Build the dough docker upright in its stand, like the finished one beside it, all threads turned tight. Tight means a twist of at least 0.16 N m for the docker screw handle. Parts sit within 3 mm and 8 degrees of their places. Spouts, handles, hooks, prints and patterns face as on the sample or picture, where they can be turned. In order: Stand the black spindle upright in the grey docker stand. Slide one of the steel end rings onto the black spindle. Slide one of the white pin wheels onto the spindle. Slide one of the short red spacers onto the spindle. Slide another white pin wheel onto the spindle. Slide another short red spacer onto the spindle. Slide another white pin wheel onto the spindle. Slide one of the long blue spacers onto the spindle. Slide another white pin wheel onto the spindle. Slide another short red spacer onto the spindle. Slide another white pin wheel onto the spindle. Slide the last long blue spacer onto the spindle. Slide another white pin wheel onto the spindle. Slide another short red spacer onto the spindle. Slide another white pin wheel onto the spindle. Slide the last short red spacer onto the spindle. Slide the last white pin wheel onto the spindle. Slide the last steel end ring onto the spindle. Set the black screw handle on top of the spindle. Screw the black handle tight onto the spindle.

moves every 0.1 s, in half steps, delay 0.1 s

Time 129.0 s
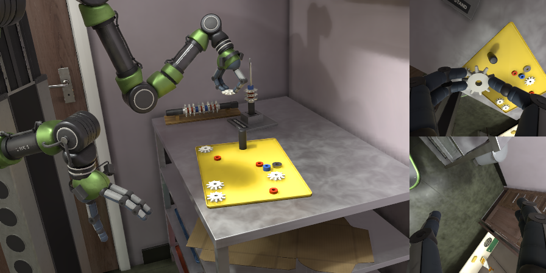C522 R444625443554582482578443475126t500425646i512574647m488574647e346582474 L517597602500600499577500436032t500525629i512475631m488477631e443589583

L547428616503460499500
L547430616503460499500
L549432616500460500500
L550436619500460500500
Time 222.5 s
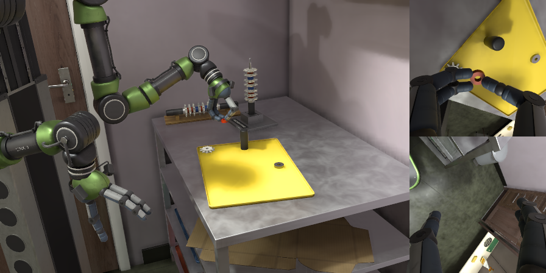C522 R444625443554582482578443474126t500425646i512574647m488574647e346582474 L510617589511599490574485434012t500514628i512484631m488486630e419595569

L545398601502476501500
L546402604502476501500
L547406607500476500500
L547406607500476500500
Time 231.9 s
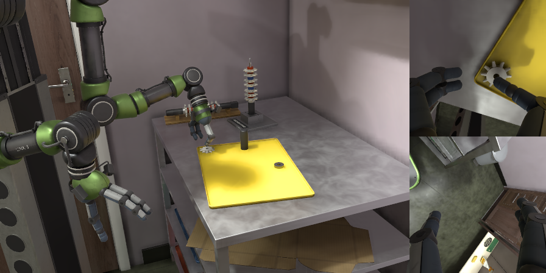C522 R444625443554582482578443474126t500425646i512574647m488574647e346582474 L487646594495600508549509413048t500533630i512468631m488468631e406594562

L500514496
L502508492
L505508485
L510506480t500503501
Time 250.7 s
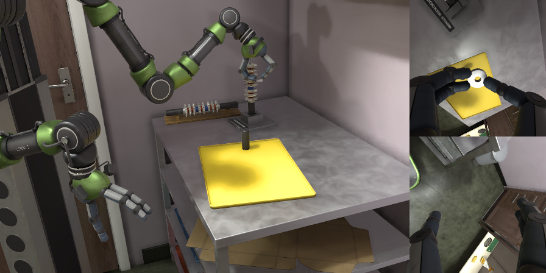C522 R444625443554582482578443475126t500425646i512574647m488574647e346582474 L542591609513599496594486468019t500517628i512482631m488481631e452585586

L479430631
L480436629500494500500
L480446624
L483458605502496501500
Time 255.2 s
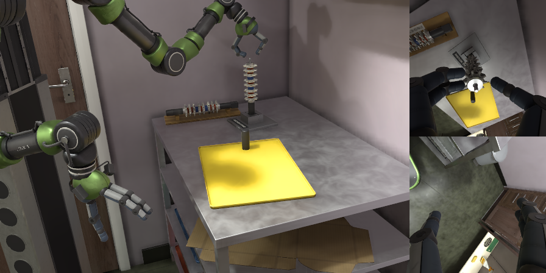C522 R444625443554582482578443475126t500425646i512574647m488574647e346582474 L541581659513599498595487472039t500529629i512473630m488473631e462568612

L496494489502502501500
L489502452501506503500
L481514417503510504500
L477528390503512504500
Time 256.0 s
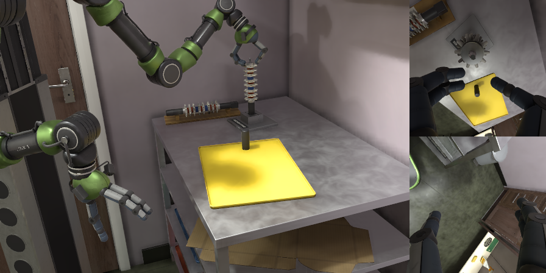C522 R444625443554582482578443475126t500425646i512574647m488574647e346582474 L536589634509600499592491462039t500529629i512473630m488473631e456580598

L471570376501516507500
L473574376499516506500
L473578379499516506500
L474582382500516504500
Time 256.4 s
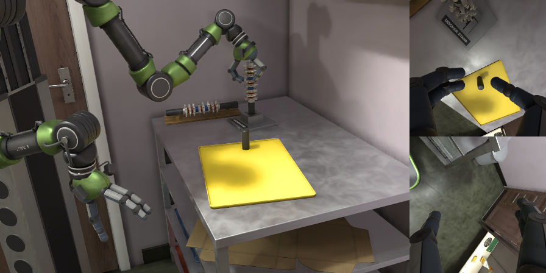C522 R444625443554582482578443475126t500425646i512574647m488574647e346582473 L532601614505600499588495454039t500529629i512473630m488473631e448587586

L473588385502516505500
L473592388502516505500
L476594396502516505500
L479594409500514504500
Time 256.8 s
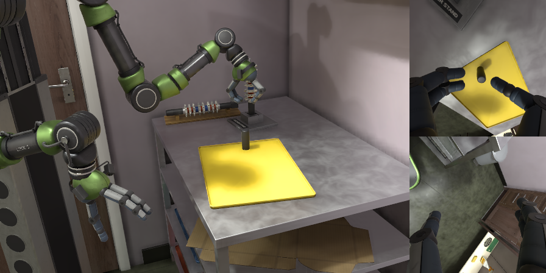C522 R444625443554582482578443474126t500425646i512574647m488574647e346582473 L529615596502600500584498446039t500529629i512473630m488473631e438591577

L483582427500512504500
L488564449501508503500
L491542469499506502500
L495522484500504500500
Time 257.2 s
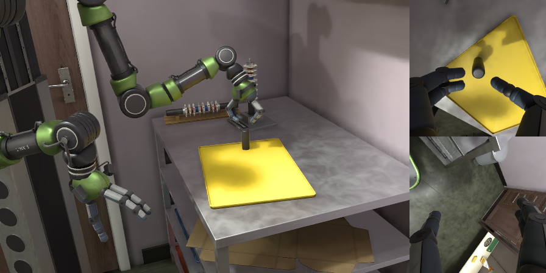C522 R444625443554582482578443474126t500425646i512574647m488574647e346582473 L527626587500600500581500442039t500529629i512473630m488473631e433593573

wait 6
L499498502
hold
hold
hold
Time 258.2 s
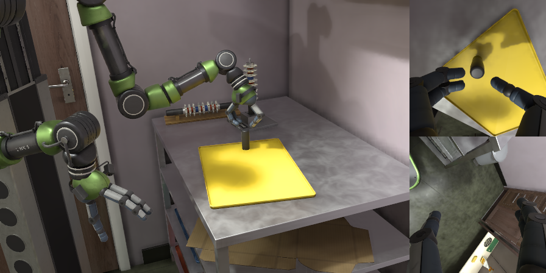C522 R444625443554582482578443474126t500425646i512574647m488574647e346582474 L526628586500600500580500440039t500529629i512473630m488473631e432593572

L498508499
L498518499
L498534499
L498542499
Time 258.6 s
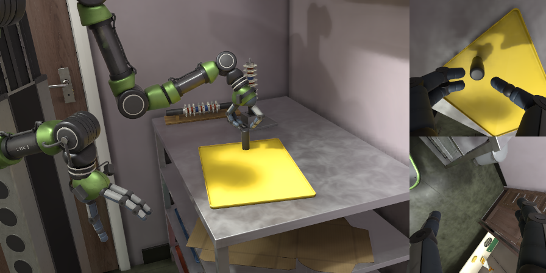C522 R444625443554582482578443474126t500425646i512574647m488574647e346582474 L526631586500600500580500440039t500529629i512473630m488473631e432593572

L498548499
L498550499
L498552499
L498552499
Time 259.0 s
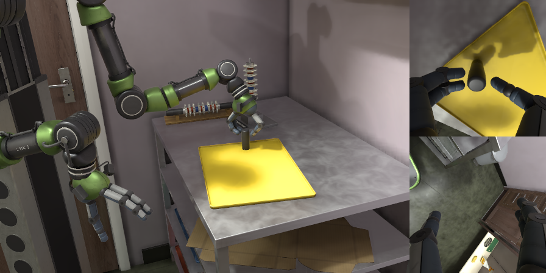C522 R444625443554582482578443474126t500425646i512574647m488574647e346582474 L527638586500600500580500440039t500529629i512473630m488473631e431593572

L497546501
L497538501
L497524501
hold
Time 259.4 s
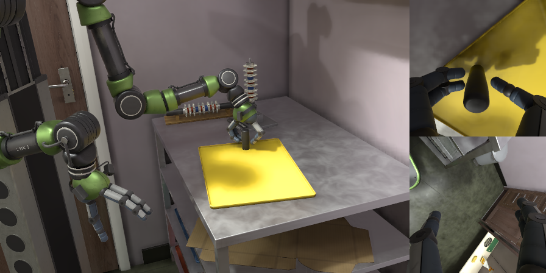C522 R444625443554582482578443474126t500425646i512574647m488574647e346582474 L527646586500600500580500440039t500529629i512473630m488473631e430593572

hold
Lt500496500i500504500m500504500
Lt500488500i500512500m500512500
Lt500488500m500512500
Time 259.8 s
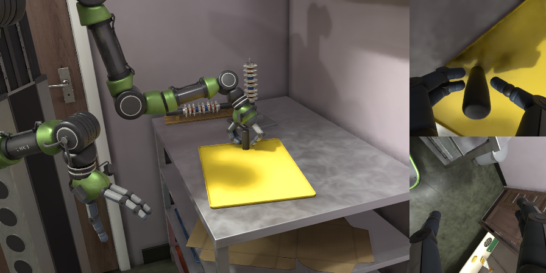C522 R444625443554582482578443474126t500425646i512574647m488574647e346582474 L526646586500600500580500440036t500527629i512474630m488474631e430593572

Lt500496500i500502500m500502500
Lt500498498i500501499m500502498
Lt500495496i500503497m500503497
Lt500492495i500507497m500507497
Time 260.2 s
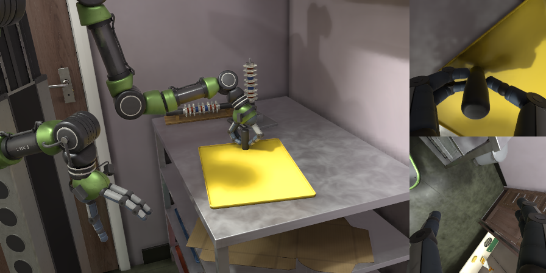C522 R444625443554582482578443474126t500425646i512574647m488574647e346582474 L526646586500600500580500440022t500520629i512480630m488481630e430593572

Lm500506498
Lt500494497
Lm500506498
Lt500494498
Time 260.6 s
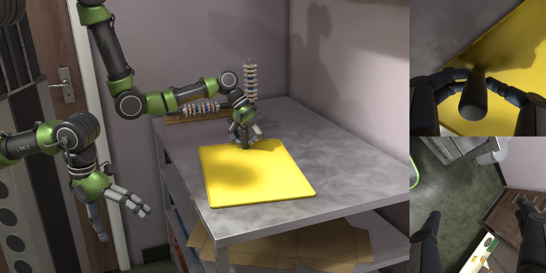C522 R444625443554582482578443474126t500425646i512574647m488574647e346582474 L526646586500600500580500440020t500518628i512481630m488482630e430593572

hold
hold
R498496499 L498496499
R498488499e500490500 L498488499e500490500
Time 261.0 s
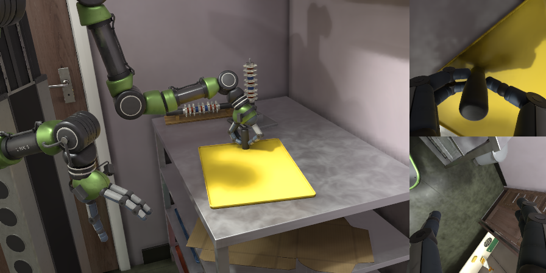C522 R444625443554582482578443474126t500425646i512574647m488574647e346582474 L526646586500600500580500440020t500519628i512481630m488482630e430593572

R498476499e500476500 L498474499e500476500
R498460499e500460500 L498460499e500460500
R498446499e500450500 L498446499e500450500
R497434501e503446499 L498432499e500444500
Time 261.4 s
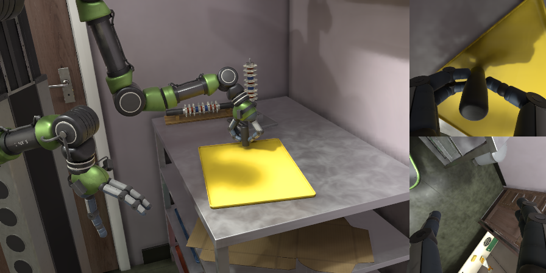C522 R444621443554582482578443475126t500425646i512574647m488574647e346580474 L527642586500600500580500440020t500519628i512481630m488482630e430591572

R497432501e503444499 L498430499e500444500
R497436501e501444498 L498434499e500444500
R498440499e500444500 L498440499e500444500
R498446499e500444500 L497444501e500444500
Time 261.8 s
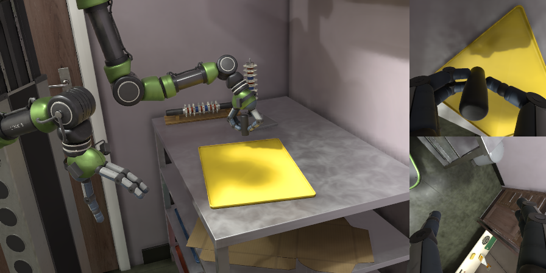C522 R444609443554582482578443474126t500425646i512574647m488574647e346569473 L526630586500600500580500440020t500519628i512481630m488482630e430579572

R498446499e500444500 L499444502e500444500
R498446499e500444500 L497444501e500444500
R498444499e500444500 L498442499e500444500
R498442499e500444500 L498442499e500444500
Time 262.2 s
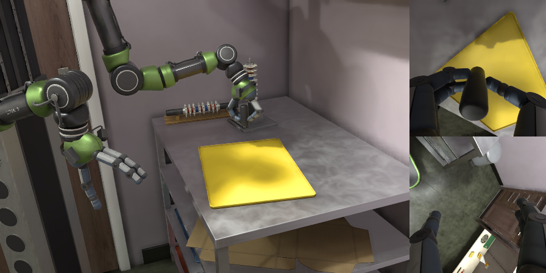C522 R444600443554582482578443475126t500425646i512574647m488574647e346560473 L526622586500600500580500440020t500519628i512481630m488482630e430570572

R498444499e500444500 L498442499e500444500
R498444499e500444500 L498442499e500444500
R497444501e500444500 L498442499e500444500
R497444501e500444500 L498444499e500444500
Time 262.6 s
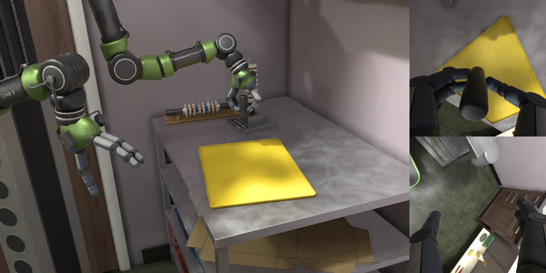C522 R444591443554582482578443474126t500425646i512574647m488574647e346551473 L527612586500600500580500440020t500519628i512481630m488482630e430561572

R497446501e500444500 L498446499e500444500
R498450499e500444500 L497448501e500444500
R498458499e497444501 L497456501e500444500
R498470499e497458501 L497470501e500460500
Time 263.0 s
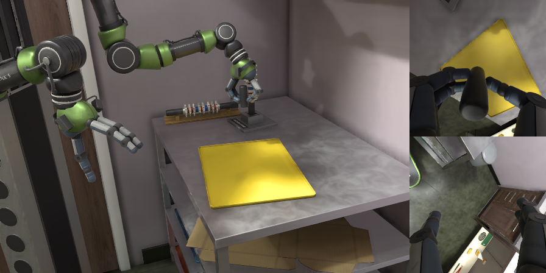C522 R444584443554582482578443474126t500425646i512574647m488574647e346544473 L527605586500600500580500440020t500519628i512481630m488482630e430555572

L498484499
hold
hold
hold
L498490504500498500500
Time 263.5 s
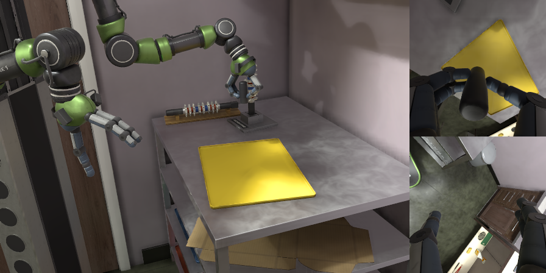C522 R444581443554582482578443474126t500425646i512574647m488574647e346539474 L527603586500600500580500440020t500519628i512481630m488482630e430550572

L500482509500494500500
L504466524500484500500
L508450542500474500500
L514438565500466500500
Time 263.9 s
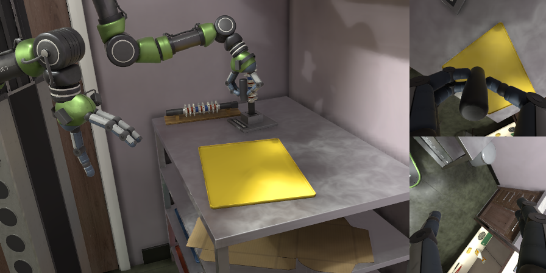C522 R444581443554582482578443474126t500425646i512574647m488574647e346539474 L527598589500600500584500446020t500519628i512481630m488482630e430550572

L517432582500458500500
L521430596500454500500
L521434600500452500500
L523438606500452500500
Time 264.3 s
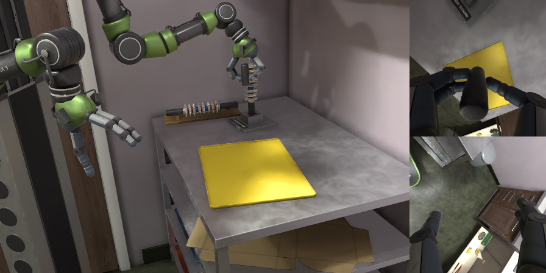C522 R444581443554582482578443475126t500425646i512574647m488574647e346539474 L531588603500600499595500468020t500519628i512481630m488482630e436548576

L524444608503452499500
L523448610503452499500
L525450611503452499500t500495498i500506497
L524454613500450500500
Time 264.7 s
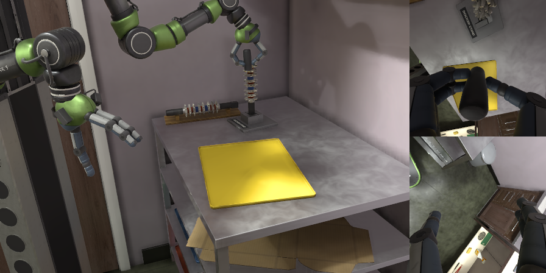C522 R444581443554582482578443475126t500425646i512574647m488574647e346539474 L535580620500600500600500494020t500519628i512482630m488482630e443545582

L524460613500452500500
L523468610500454500500
L521476600503458499500
L514482579503468499500
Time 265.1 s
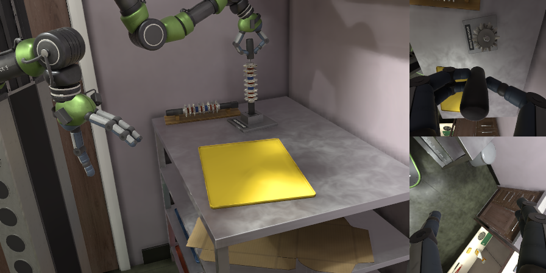C522 R444581443554582482578443475126t500425646i512574647m488574647e346539474 L539575638500600499598500520020t500519628i512482630m488482630e451541590

R496500498 L509488554503478499500
L504492529
L500496513500494500500
hold
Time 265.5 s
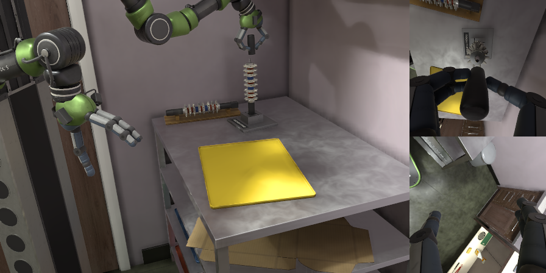C522 R444581443554582482578443475126t500425646i512574647m488574647e346539474 L540574646500600500596500529020t500519628i512482630m488482630e454538594

L498496499501498498500
hold
hold
hold
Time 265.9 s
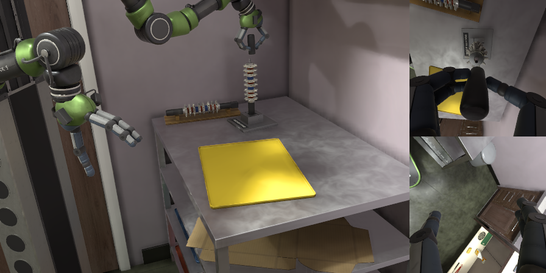C522 R444581443554582482578443475126t500425646i512574647m488574647e346539474 L541573646500600500595500530020t500519628i512482630m488482630e454538594

hold
hold
L495496497
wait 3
L492504512500498504500
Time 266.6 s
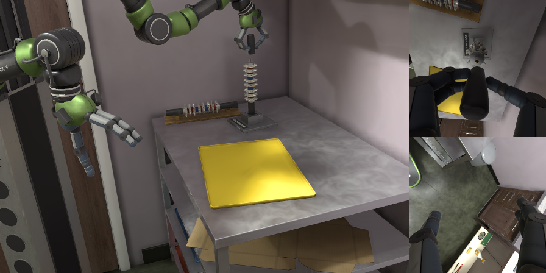C522 R444581443554582482578443475126t500425646i512574647m488574647e346539474 L540573646500600500595500530020t500519628i512482630m488482630e454539593

L487510522502494510500
L486514524502490510500
L490512515502490505500
L495512506501492503500
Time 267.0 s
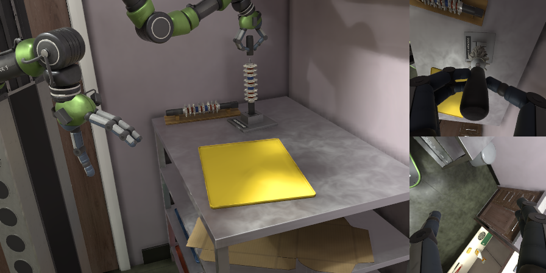C522 R444581443554582482578443475126t500425646i512574647m488574647e346539474 L539575649496600501594503533020t500519628i512482630m488482630e455538595

L496514500500494500500
L496518498
L497520496
L496520498
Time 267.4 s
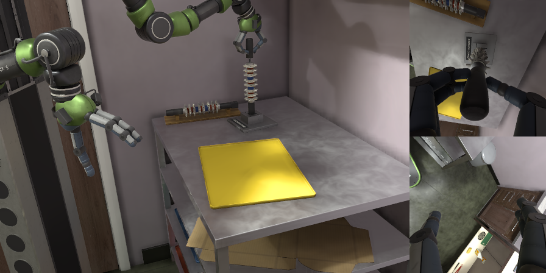C522 R444581443554582482578443475126t500425646i512574647m488574647e346539474 L539578649496600500593504536020t500519628i512482630m488482630e455538595

L496518498
hold
hold
hold
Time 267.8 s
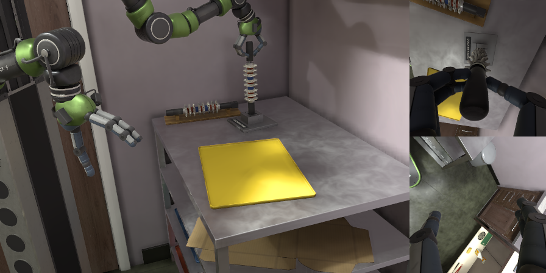C522 R444581443554582482578443475126t500425646i512574647m488574647e346539474 L539581649496600500593504537020t500519628i512482630m488482630e454538594

L498500499500512500500
L498500499500528500500
L496502498500566500500
L497502496500602500500
L497502496500630500500
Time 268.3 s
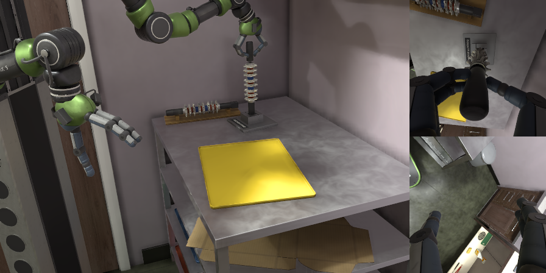C522 R444581443554582482578443475126t500425646i512574647m488574647e346539474 L539581649496600501598504517020t500519628i512482630m488482630e454537596

L497500496500644500500
L496500498498648499500
L499500497498650499500
L499500497496650498500
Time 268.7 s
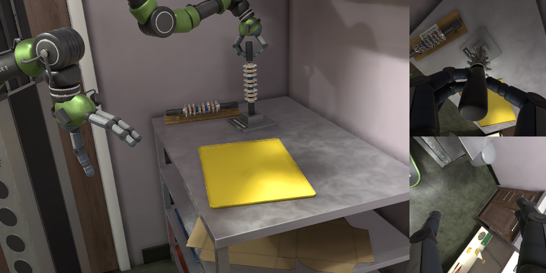C522 R444581443554582482578443475126t500425646i512574647m488574647e346539474 L538581649496600505588505452019t500519628i512482630m488482630e458534601

L497500496496642498500
L496500496496604498500
hold
L496500496497526501500
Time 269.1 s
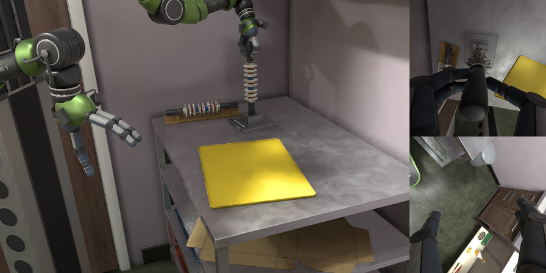C522 R444581443554582482578443475126t500425646i512574647m488574647e346539474 L539581649501600505531505405020t500519628i512482630m488482630e465525608

hold
L496500498
hold
hold
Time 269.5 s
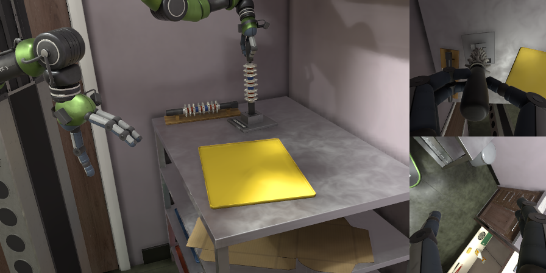C522 R444581443554582482578443475126t500425646i512574647m488574647e346539474 L539581649501600504520504402020t500519628i512482630m488482630e467523610

Lt500497500i500503499m500503499
Lt500501500i500501500m500501500
Lt500502500i500498500m500499500
Lt500503500i500497500m500497500
Lt500503500i500496500m500496500
hold
Lt500501500
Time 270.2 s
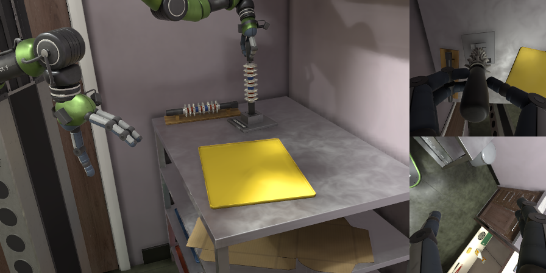C522 R444581443554582482578443475126t500425646i512574647m488574647e346539474 L539581649501600504520503402025t500522629i512479630m488480630e467523610

Lt500501500m500498500
L498496499498474499500t500505500i500496500m500495500
L497494501494428499500
L499494502491384500500t500504501i500496501
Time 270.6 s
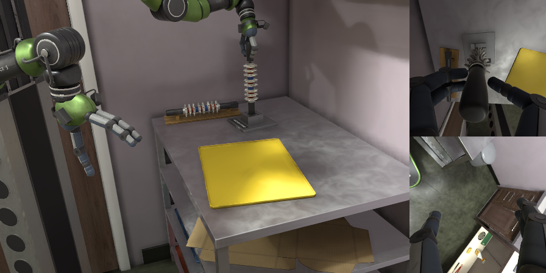C522 R444581443554582482578443475126t500425646i512574647m488574647e346539474 L539581649501600503526503404032t500525629i512476630m488476630e467523609

L498494499494358499500
L499496497496346498500m500499500
L497496496499344497500
L497496496499342497500t500499499i500501499m500501500
